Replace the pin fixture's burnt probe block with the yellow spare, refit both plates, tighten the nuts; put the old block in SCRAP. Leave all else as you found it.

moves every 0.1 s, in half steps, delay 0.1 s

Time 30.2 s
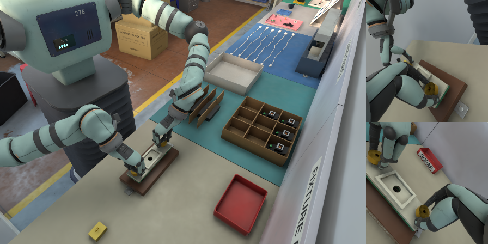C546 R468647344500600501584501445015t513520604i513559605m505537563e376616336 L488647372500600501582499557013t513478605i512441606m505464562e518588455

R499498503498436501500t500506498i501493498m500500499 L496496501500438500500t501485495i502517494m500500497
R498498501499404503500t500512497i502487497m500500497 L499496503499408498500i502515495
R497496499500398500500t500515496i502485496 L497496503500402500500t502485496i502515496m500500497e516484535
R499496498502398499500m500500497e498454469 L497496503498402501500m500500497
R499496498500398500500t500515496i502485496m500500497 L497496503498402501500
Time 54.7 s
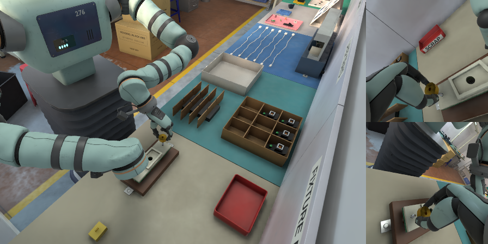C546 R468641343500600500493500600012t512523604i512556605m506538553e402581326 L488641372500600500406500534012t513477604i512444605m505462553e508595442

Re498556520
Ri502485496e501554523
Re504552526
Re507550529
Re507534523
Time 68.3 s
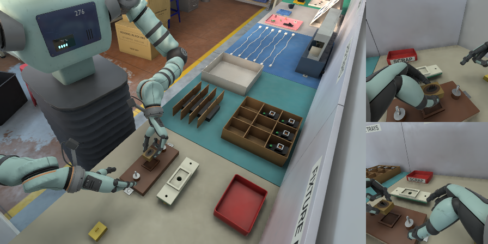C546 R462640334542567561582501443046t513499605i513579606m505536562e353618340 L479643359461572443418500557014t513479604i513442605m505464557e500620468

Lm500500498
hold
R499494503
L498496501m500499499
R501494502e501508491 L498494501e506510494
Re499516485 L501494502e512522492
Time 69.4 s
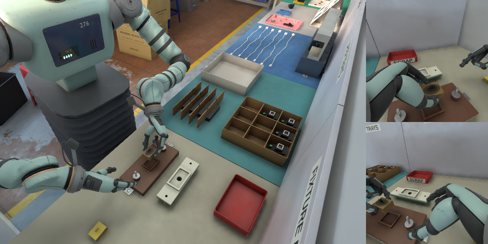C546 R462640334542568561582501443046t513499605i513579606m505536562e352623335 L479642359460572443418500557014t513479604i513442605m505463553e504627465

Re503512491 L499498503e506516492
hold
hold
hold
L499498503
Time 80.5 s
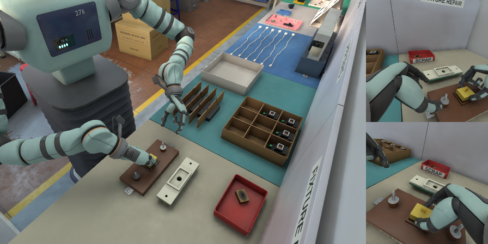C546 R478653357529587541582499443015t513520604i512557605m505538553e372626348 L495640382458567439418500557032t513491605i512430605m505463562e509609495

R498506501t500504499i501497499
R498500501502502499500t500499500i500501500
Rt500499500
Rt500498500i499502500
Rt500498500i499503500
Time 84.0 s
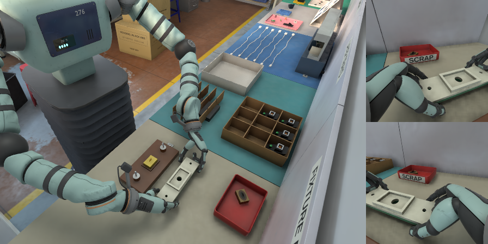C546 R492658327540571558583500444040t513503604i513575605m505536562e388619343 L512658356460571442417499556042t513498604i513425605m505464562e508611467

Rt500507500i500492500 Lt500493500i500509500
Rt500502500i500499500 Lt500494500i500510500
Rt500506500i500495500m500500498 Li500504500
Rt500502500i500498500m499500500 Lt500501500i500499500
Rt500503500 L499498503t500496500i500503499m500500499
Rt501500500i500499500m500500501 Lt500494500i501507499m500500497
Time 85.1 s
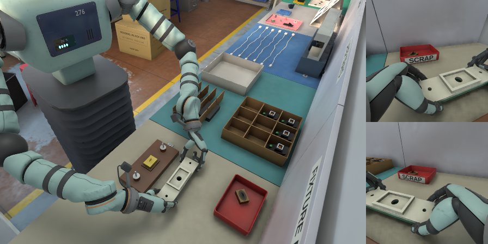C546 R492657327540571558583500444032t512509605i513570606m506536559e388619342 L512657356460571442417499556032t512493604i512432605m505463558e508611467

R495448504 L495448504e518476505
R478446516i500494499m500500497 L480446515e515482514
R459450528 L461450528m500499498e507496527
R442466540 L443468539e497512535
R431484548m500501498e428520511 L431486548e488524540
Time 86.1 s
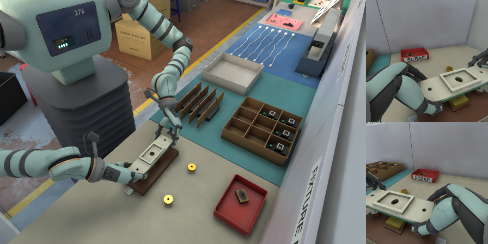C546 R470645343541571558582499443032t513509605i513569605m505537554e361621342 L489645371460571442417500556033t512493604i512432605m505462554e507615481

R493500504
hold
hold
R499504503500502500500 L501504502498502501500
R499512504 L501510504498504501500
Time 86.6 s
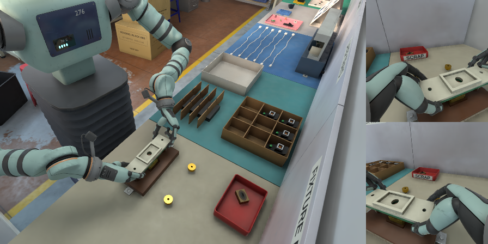C546 R468646344541571558582500443032t512509605i513569605m505537554e358622343 L488646372460571442418500557033t512493604i512432605m505462554e505616483

R499516504500502500500 L501514504
R499514503 L501514502
R499508503 L499508503
hold
hold
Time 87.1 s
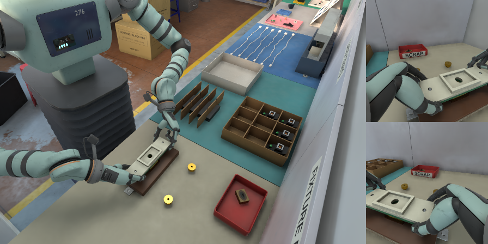C546 R468650344541571557581500442032t512509605i513569605m505537554e358624345 L488650372459570442419500558033t512493604i512432605m505462554e505617483

R498496501
hold
L500498500
R500498500
R500502500 L498502501
R498508501 L498508501
R499512503 L499512503
R499510503 L499512503
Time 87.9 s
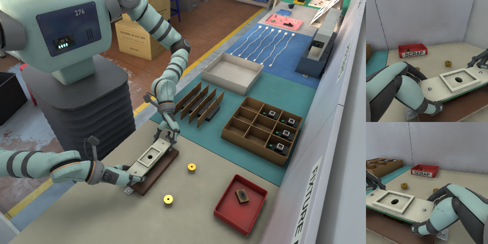C546 R468652344541571557581500442032t512509605i513569605m505537554e358624346 L488651372459570442419500558033t512493604i512432605m505462554e504617483

R498504501 L499506503
R498500501
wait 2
Rt501505499i501495500 Lt501494500i501506500
Rt500502500i500498500 Lt500498500i500502500
Rt500499500i500501500 Lt500501500i500499500
Rt500499500i500501500 Lt500502500i500499500
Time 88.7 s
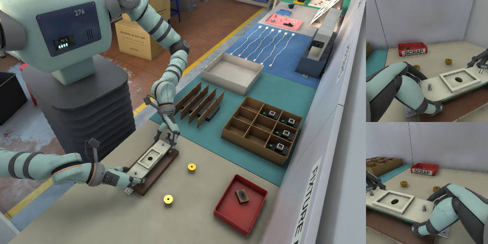C546 R468654344541571557581500442032t513509605i513570605m505537554e358624346 L488653372459570442419500558033t512493604i512432606m505462554e503618483

Rt500498500i500502500 Lt500502500i500498500
R498494501t500497500i500503500 L501496502t500503500i500498500
R494476496t500494500i500506500m500500501 L502482506t500505500i500493500m500500501
R492458490t500493500i500508500m500499504 L505466509t500507500i500490500m500501504
R498448486496494499500m500499506 L508454512501500497500t500505500m500501506
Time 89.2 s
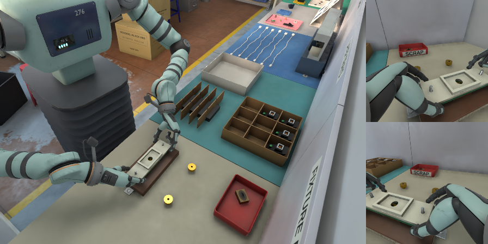C546 R468651343541571557581500442040t512504605i513575605m505537554e358624345 L489651372459570442418500558040t512497605i512426606m505462555e504618484

R505448484488486502500t500502500i500496500m500499507 L511450509503502497500t501496500i501502500m500501507e532464500
R517464486482480504500t500510500i500488500m500500505 L516460497508506491500t501489500i501510500
R525484488480476502500i500488500 L522476484512510486500t501488500
R528496489478474503500t500510500i500495500 L525490479515512482500t500490500i500510500
R528498489476474504500t500503500i500499500 L522494478517512482500t500498500i500501500
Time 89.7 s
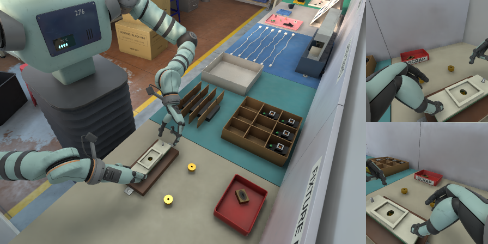C546 R471643338531579553590494456031t512509605i513568605m505536562e363616337 L493642372462578450422502562031t513491605i513430606m505464562e511609481

R528496489476474504500t501501500i501495500 L520496479517512482500t500495499i500505499m500500498
R528496489478474503500t500498500i500498500 L520498479517514482500t500499500i500502500m500500501
R528498489477474501500t500499500i500499500 L520498479517514482500i500504500m500500501
R529498491475474502500t500505499i500496499m500500499 L522498478515512482500t500495500i500508499m500500499
R529498491476474504500t500502500i500499500m500500501 L522500478515512482500t500499500i500501500m500499500
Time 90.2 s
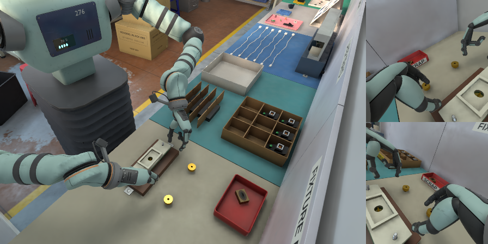C546 R479643335517590540598490482028t512510605i513565605m505536562e375611333 L500643366471590468431504572025t513487604i513436606m505464562e516599470

R528500489476474504500i500498500 L520500479517512482500i500499500
R526502489476474504500t500501500i500502500m500500501 L520502479517512482500m500500501
R527504491476474504500i500501500 L520506477515512480500i500498500
R527510491476474504500 L520510479515512480500
R526514489475474502500 L521516481515512482500
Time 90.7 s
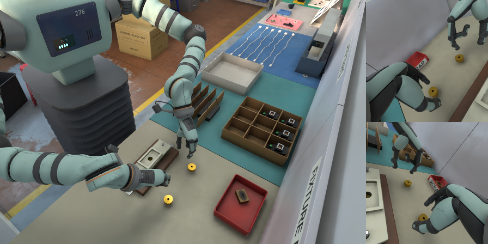C546 R486645331506597522599492510024t513514605i513564605m505536563e388607332 L507645360485598485440503580024t513486604i513436605m505463562e517593459

R526526489475474502500 L519528481515512482500e488490456
R524536490478476503500 L518538484515510482500
R520538489482480502500 L515536487512508486500
R515530493484484501500 L512528492508506491500
R506516498490492501500 L505514496503504495500
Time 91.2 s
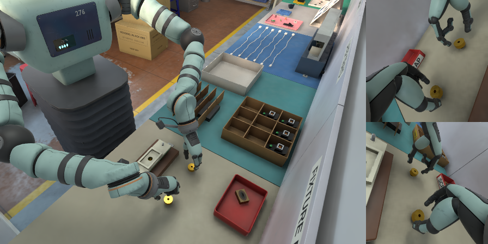C546 R493655327501600503595498533024t513514604i513565605m505536563e401605336 L512655355498600499449500586024t513486604i513435605m505463562e513591448

hold
hold
R499496503500500500500
hold
hold
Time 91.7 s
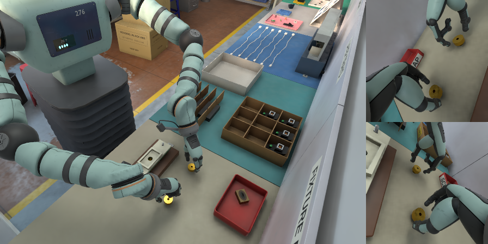C546 R494656326500600500594500535024t513514604i513565605m505536563e403604337 L513656355500600500450500586024t513486604i513435605m505463562e512592447

R498502501t500503500i500498500 L501504502t500497500i500503500
R497508499 L501508502
R500510500t500507499i500494499m500500498 L499512503t500493499i500507499m500500498
R501510502t499500500i500499500m500500499 L499512503t500499500i500501500m500500501
R498506501t500504500i500496500 L499506503t500496499i500505499m500500499
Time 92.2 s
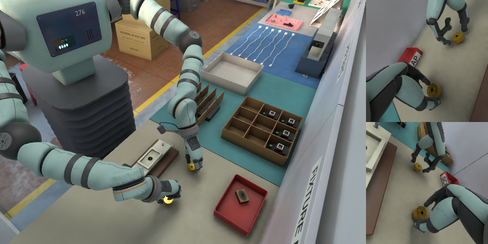C546 R494659326500600500594500535018t513518604i513561605m505536562e404605338 L513659355500600500450500586018t513482604i513440605m505463561e512593447

Rt500500501i500500501m500500501 Lt500502500i500499500m500500501
Rt500503500i500498500 Lt500501500
Rt500501500 Lt500500501i500501501
Rt500506500i500495500 Lt500496501i500503501
Rt500505500 Li500504500
Rt500505500i500496500 Lt500495500i500506500
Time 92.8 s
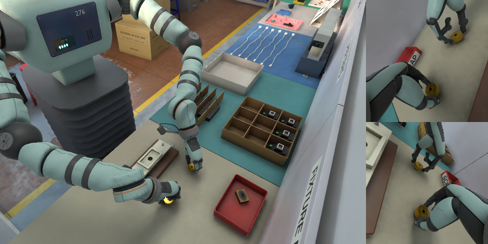C546 R494659326500600500594500535014t513521605i513558605m505536562e404605339 L513659355500600500450500586015t513480605i513441606m505464562e511594447

Rt500502499i500498499 Lt500497499i500504499
Rt501506498i501494498m500500499 Lt500493498i500508498m500500499
Rt501510497i501490497m500500497 Lt500489497i501511497m500500497
Rt501511497i501489497
R499492503m500500497 L496494501t501488497i502511497m500500497
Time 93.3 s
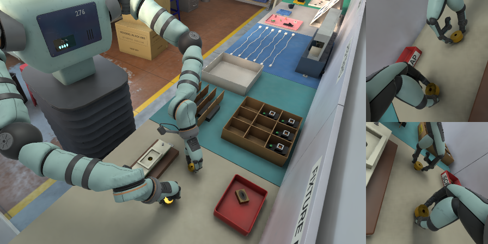C546 R494660326500600500594500535012t513523604i513557605m505536561e404605339 L513659355500600500450500586012t513478604i512444605m505463560e511594447

R497480503m500500497 L496482501m500500497
R497464503 L499466503t501489497
R497442503m500500497 L499444503m500500497
R494426506 L493426504
R475426519 L475426519e520460508
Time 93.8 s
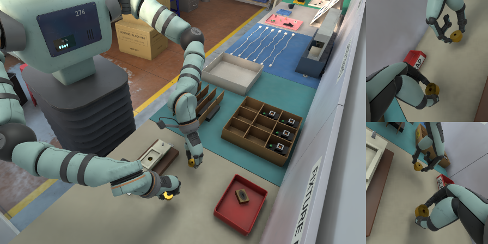C546 R494650326500600500594500535011t513523604i512557605m505537557e403603336 L513651355500600499450500586012t513478604i513444605m505463556e513591447

R452438533m500500498 L452440534m500500498
R433464545 L435462546
R423486555 L424486552
R423496555m500501498 L423498555503500501500m500499498
R428502551 L430500550
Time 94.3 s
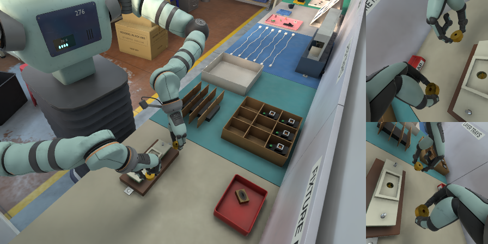C546 R478640337501600499594500535011t513523604i512557605m506537554e386603329 L498640365500600499450501586012t513478604i513444605m505463554e518585453

R447508538 L449508538
R468512523 L468514523
R485508511 L483508512
R495502504
R499498503
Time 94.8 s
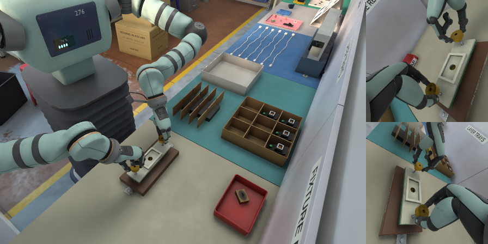C546 R468642343500600500594500535012t513523604i512557605m506538553e375605329 L488643372500600500450500586012t513478604i513444605m505462553e517589455

hold
L499498503
R499500503 L501500502
R496506501 L501504502
R496510501 L501506502
R498508501 L501508502
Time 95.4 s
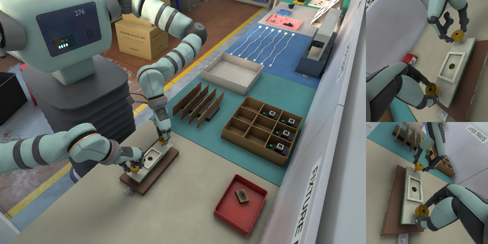C546 R468644343500600500594500535012t513523604i512557605m506538553e374606329 L488644372500600500450499586012t513478604i513444605m505462553e517590455

R501504502 L499504503
Rt500510498
R499496503
hold
Rt500512497i502488497 Lt501487497i502513496
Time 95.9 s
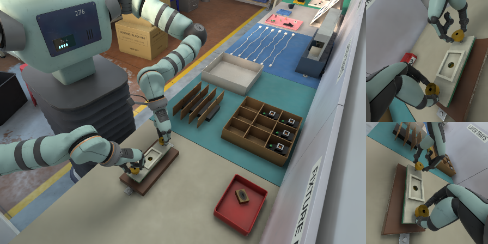C546 R468645343500600500594500535012t512523604i512557605m506538553e374607329 L488645372500600500450500586012t513478604i513444605m505462553e517590456

R499502503t501515496i503485496 L498502501t501484496i502516495
R499508503500504500500t501515495 L500508500500506500500
R499506503500526500500t502516495i503484495e493518511 L498506501500540500500t501484495i502516495e513482515
R497500503500552500500i502484495 L499500503500576500500
R497496503500562500500 L499498503500592500500
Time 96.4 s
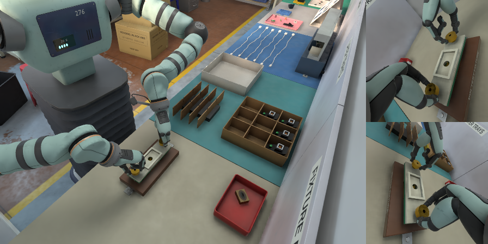C546 R468647343500600500598500522011t510524604i514556605m506538553e373609330 L488647372500600501469499595012t513477604i512444605m505462552e518589457

R499498503500564500500 L497498503500596500500
R499498503498562501500 L497498503498594501500
R497498503498560501500t505515495 L500498500499588503500
R499498504500562500500 L500498500500588500500
R499498504500564500500t505513496i501487496 L498498501500594500500t501487497i503515496
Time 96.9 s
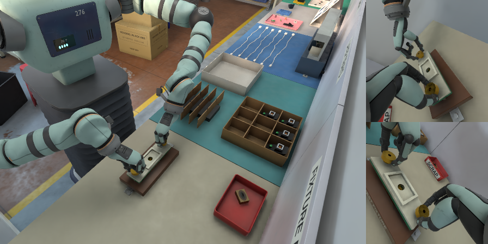C546 R468647343500600500593500464011t510524604i514557605m506538553e374615336 L488647372500600501551499586011t514477604i512444605m505462552e521576457

R499498504498564501500t502506499i500494499 L497498503501598502500t499495499i501506499
R499498504499558503500t499500500i500501500 L497498503499592503500t499500500i500499500
R499498504501504502500t499499500 L497498503498528501500t499501500i499499500
R499498504500436500500t500498500i500502500 L497498503499444498500t499501500i500498500
R498496501499408498500t500498500i500502500 L499496504501408497500t500502500i500498500e527462544
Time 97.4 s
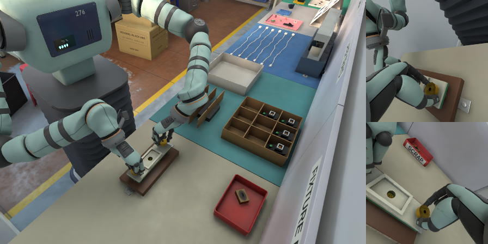C546 R468647344500600501579500439014t509522604i514559605m506538553e380622344 L488647372500600500588500548014t513478604i512442606m505462552e517584449

R497494499499408498500t500496500i501503500 L499496503500410500500t500505500i500496500
R499494498500412500500i501503500 L499496503500414500500t500505500i500496500m500501504
R500496500500416500500t501496500i500502500m500499503e499462471 L495496504501418502500t500504500i500497500m500502506e506498517
R500496500502416499500t502497500i499501500m500499506 L495496504499420503500i500499500m500501506e497560530
R501496502502410499500m500499507 L501498502497412499500m500500505
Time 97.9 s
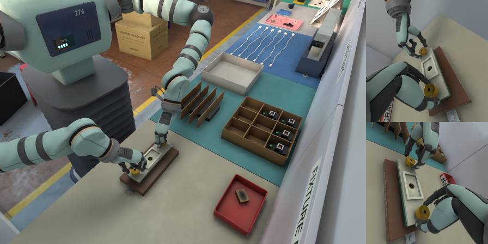C546 R468647344499600499598501517020t510517604i514562605m506537554e373609331 L488647373500600502525498597021t512483604i512437606m505464557e522575457

R501494502500400500500t502499500i499500500 L503496501499398498500m500499504
R500494500502392499500t502505500i499496500m500500505 L500494500499390498500t500495500i500506500m500499504
R500496500502390499500 L500496500499388498500
R500494500501390497500i500495500 L500498500499386498500t500495500i500507500m500500501
R501496502500390500500t500503500i500495500 L499498503499388498500t500496500i500503500
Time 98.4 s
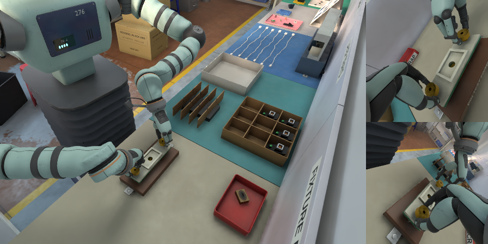C546 R468647344500600500541500591015t513520604i513559605m506536562e387602328 L488646372499600500433499575016t513480604i512441606m505463562e516592454

R501496504498438501500t500501500i500497499 L499496503501440497500i501505499
R499496503498528501500t500507499i501492498m500500498 L499498503501528497500t501492498i502510497m500500498
R497498503499590503500t501513497i502487496m500500497 L497498503501588497500t501486496i502516495m500500497
R496498501498608501500t502515496i502486496e413534491 L497498503499610498500t501484495i502515495e547456560
R498498501500612500500t503516496i502485496m500500497 L499498503500614500500t500484496i502517495m500500497
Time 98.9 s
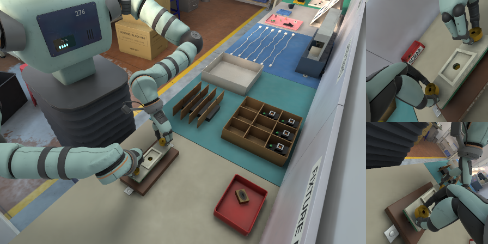C546 R468647344499600500545500589012t512522604i513556605m506536561e391600329 L488647372500600500436500577011t513478604i512444605m505463560e513595451

R498498501500612500500m500500497 L499498504501614502500t500485496m500500497
R499498503499606498500 L499498504501606502500t500486496
R499498503501596497500m500500497e464524512 L499498503498596501500m500500497e516432493
R497498503501590497500 L501498502498588501500
R499498504499588498500 L503496501500586500500e497484478
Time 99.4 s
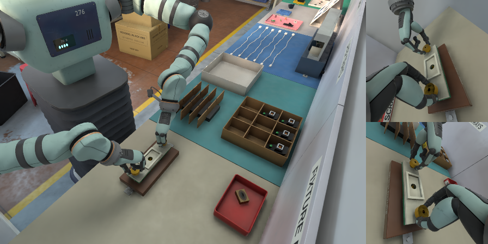C546 R468647343499600500599501514011t512523604i514556605m506536557e374606329 L488647372501600501529499596011t512477604i512443606m506463556e521580459

R499498504499590498500t504515496m500500498 L503496501500588500500i503518494m500500498
R499498504500594500500t502508498i500491498m500500499 L501498502501594502500t500493498i502510497m500500499
R501498504498604501500t500501500i500499500m500500501 L501498502501602502500t499499500i500501500m500500501
R501498504497568499500t500499500i500501500m500500501 L499496503499568503500t499501500i500499500
R501496504497484499500t500498500i501501500 L499496503499482503500t499502500i500499500m500500501
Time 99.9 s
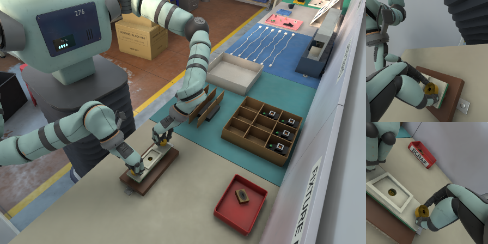C546 R468647344500600501576501435012t511522604i513557606m506536555e379618339 L488647372501600500591499542012t513477604i512442606m506463555e517583450

R499496503500422500500t501498500i501502500 L499498503502418499500t499502500i500499500
R496494501499406498500t501498500i501503500 L499496503499404498500t499503500i500498500e524452536
R498494501501408497500t501496500i500504500m500500502 L499496503498408501500t500505500i500496500m500500502
R499494498501412497500i499504500m500500504 L497496503499414503500i501496499m500500504e509480516
R500496500501416497500i499502500m500500505 L494496502499418503500i500498499m500500505e500544525
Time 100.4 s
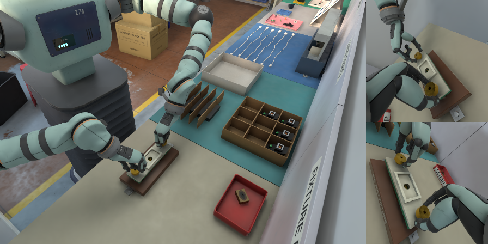C546 R468647344499600500600501498018t512518604i514561606m506536557e373608330 L489647373501600501543499590018t512481604i512438606m506463556e521575456

R502496499500414500500m500500504e521476487 L496496501498414501500m500500504e490574522
R501496502500404500500m500500503 L501496502499402498500i500501500m500500503
R501494502502394499500t500505500i499496500 L500494500499392498500t500496500i500503500
R500494500502390499500i499494500 L500496500497388499500t500495500i500504500
R499496503502390499500t500505500i500494500 L498498501499388498500i500504500
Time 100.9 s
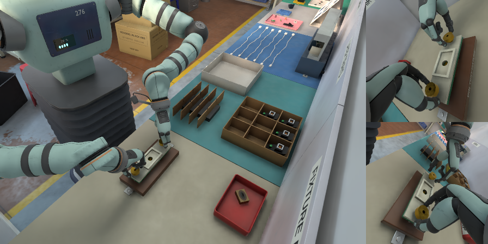C546 R468647343499600500564500577018t512518604i513561606m506536562e381601327 L488647373499600501456499590019t513482604i512438605m506464562e518589458

R499496504500390500500t500504500i500495500 L498498501502390499500t500496500i500504500
R499496504500416500500t500502500i500496499 L498496501501418497500t500499500i500504500
R499496503498500501500t500508498i501490497m500500499 L497498503499500498500t501501500i500504500e499498496
R499498503498576501500t500514496i502485495m500500497 L497498503499574498500t502497500i501501500e539468542
R497498503498606501500t501516495i503485495 L497498503501606497500t501491498i501506498m500500499
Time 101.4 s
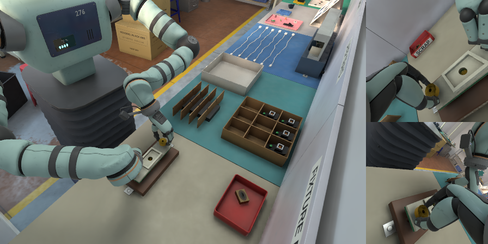C546 R468647344500600500520500598012t512521604i512556605m506536561e397597329 L488647372499600500418500558016t512481605i512443605m506464562e510598447

R496498501500612500500i503485495m500500497 L497498503502614499500t501485496i502512496m500500497
R498498501500612500500t504516496i502486496m500500497e423518496 L499498503501614502500t501484496i502514496
R499498503499608498500t505515496 L499498504501610502500i502515496m500500497
R499496503501600497500m500500497 L499496503499600503500m500500497
R497498503501590497500 L499496503499590503500t500488496e513432481
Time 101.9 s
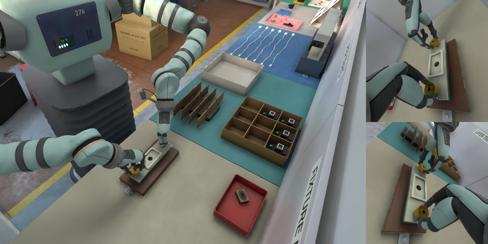C546 R468647343499600500594501535011t511522604i513555605m506536557e376601326 L488647373501600501507498600010t513476604i512442605m506463558e520585460

R499498503499588498500 L503496501498586501500t501488496m500500497e502462474
R499496503499588498500m500500498 L502496499500586500500
R499496504499592498500t503511497i502490497 L500496500500590500500t500491498i502511497
R499498504500602500500t500503499i500497499m500501500e543562553 L501496502499600503500t499497499i501503499m500500501
R499498504500598500500t500499500i500501500m500500501 L499496503499598503500t499500500i500499500
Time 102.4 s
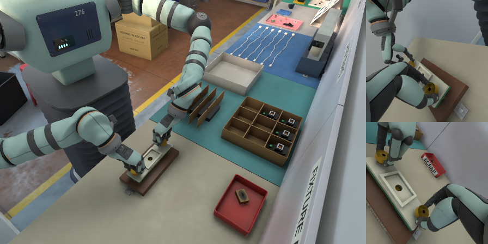C546 R468647343500600501588501453011t512522604i513556605m506536554e375610332 L488647372501600501579499561011t514476604i512443605m506463555e520580454

R499496504497562499500t500498500i500501500 L497496503499560503500t499501500i500499500
Rt500498500i500501500 L497496503500520500500t499502500i500498500
R499496503t500498500i500502500 Lt499502500i500498500
Rt500496500i500505500m500500502 L498496501t499504500i500497500
Rt501496500m500500504 Li500498500
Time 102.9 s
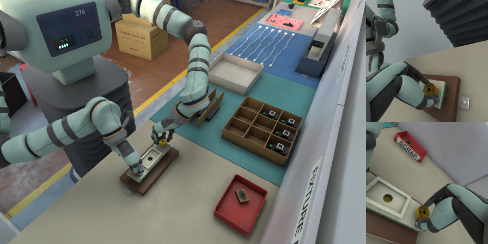C546 R468647344500600500565500424015t511520604i512559605m506536555e382619340 L488647373500600500596500528015t513479604i512439605m506463556e515584447

Rm500500505 Lt500504500i500499500m500500502
R500496500500484500500m499500505 L499498503500484500500t500503500m500500504
R499498503500440500500 L499498503500442500500m500500504
R499496503500408500500 L499498503501408497500m500500504
R498494501500402500500 L499496503499402498500
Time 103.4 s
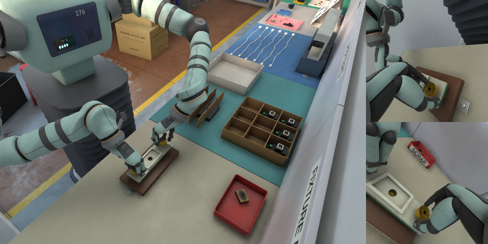C546 R468647344499600500584500446021t512516604i513563605m505536561e379615336 L489647372500600501584499555020t513483604i512438605m506464560e517584450

R498496501501406497500 L497496503498408501500
R498496501501410497500 L495498504499416503500e509480516
R499496498502412499500m500500501 L494498502499418503500t500501500e498542526
R500496500502410499500 L498498501500412500500
R501496502502402499500 L503496501499402498500
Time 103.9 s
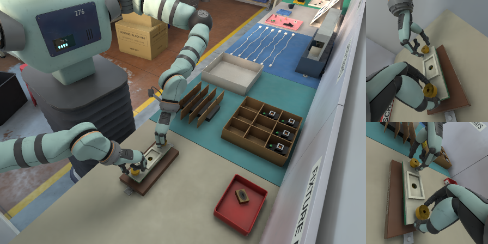C546 R468647343499600499596501529021t512516604i513563605m505536562e374601326 L487647373499600501515499599020t513483604i512438605m506464562e521580459

R501496502502394499500t500504500i500496500 L500496500499394498500t500496500i501504500
R500496500502390499500i500495500 L499496498499390498500
R499496503500390500500 L500498500499390498500i500504500
R499496504500390500500t500503500i500495500 L501498502499390498500t500497500i500504500
R499496504500424500500t500503500i500497500 L501496502501424496500t500497500i500499500
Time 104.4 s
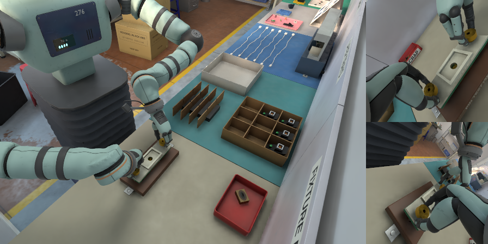C546 R468647343500600500527500596016t512520604i513559605m505536562e390596327 L488647372498600500425499567015t513480604i513441605m506464562e514595452

R499496503498508501500i500501500 L499498503501506497500t500497500
R497496503498578501500t500503501i500501500 L499498503501576497500t500499500i500502500
R497496503500606500500t501503500i501494499m500501500 L499496504501602497500t500494499i501509499m500500499
R498496501500612500500t502509498i502487497m500500498 L499496504500608500500t500488497i501515497m500500497e543450553
R498498501500612500500t502516495i502482495m500500497e428510492 L501498504500608500500t501485496i502516495
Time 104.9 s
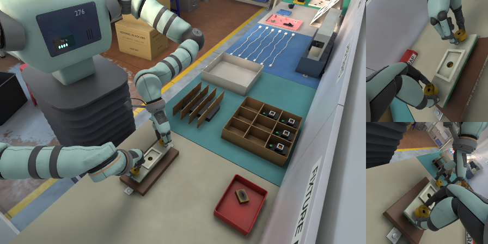C546 R468647343499600500560500580013t512521605i513558605m505536562e387597326 L488647372500600501452499588012t513478604i513442605m506464562e515594455

R499498503500608500500 L501498504500606500500t501485496i503518495m500500497
R499498503499602498500i502483495m500500497 L501496502501600502500m500500497
R499498503499596498500 L503496501499594503500t500487496
R499496503501596497500t502515496m500500497e497546524 L502496499498590501500m500500497
R499496503501596497500t503514497i501486496 L502496499500590500500t501488496i501515495
